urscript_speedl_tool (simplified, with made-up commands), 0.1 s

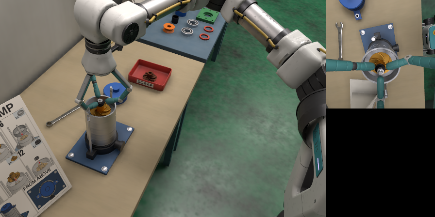R -103 624 596, 0 100 0, 47 0 -88, 26, tips 0 -19 167, 17 9 167, -17 9 167. Base. Camera 1573, 9 71 70, 99 -12 0

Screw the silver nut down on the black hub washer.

speedl(in_tool([-0.001, 0.003, -0.004, -0.01, -0.01, -2.27]), a=5)
rq_move(217)
set_thumb([0.000, 0.000, 0.000])
set_index([0.000, 0.000, 0.000])
set_middle([0.000, 0.000, 0.000])
set_base([0.000, 0.000, 0.00])
